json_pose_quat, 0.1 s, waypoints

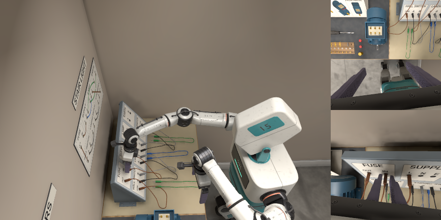R 685 -190 1025, 19 13 -97, -25 -95 -18, 24. L 365 74 1229, 0 0 -100, 0 -100 0, 128. Base. Camera 580 608 2427, -9 -64 -76, -99 17 -2
{"right": {"position": [0.685, -0.190, 1.025], "rotation": [0.078, -0.984, 0.136, -0.087], "gripper": 0.024}, "left": {"position": [0.365, 0.074, 1.229], "rotation": [0.001, 1.000, 0.001, 0.000], "gripper": 0.128}, "base": [0.000, 0.000, 0.000]}

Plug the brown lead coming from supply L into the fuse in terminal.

{"right": {"rotation": [0.076, -0.983, 0.137, -0.094]}}
